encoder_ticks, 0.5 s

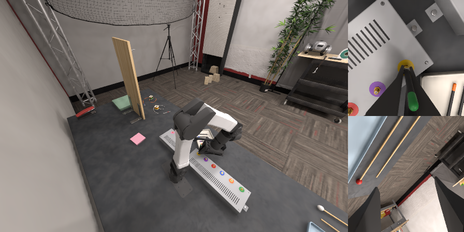R joints -9 -27 125 35 81 30, 363 -298 176, 74 4 -67, 37 81 46, 75. L joints 12 3 121 72 99 -28, 233 312 61, -24 20 -95, 66 75 0, 8. Camera -112 70 656, 44 63 -64, 82 -57 0
1947,1738,3470,2447,2970,2392,75,2180,2081,3429,2864,3172,1726,8

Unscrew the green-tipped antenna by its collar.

1947,1738,3470,2447,2970,2392,75,1952,2128,3376,2888,3052,2111,0
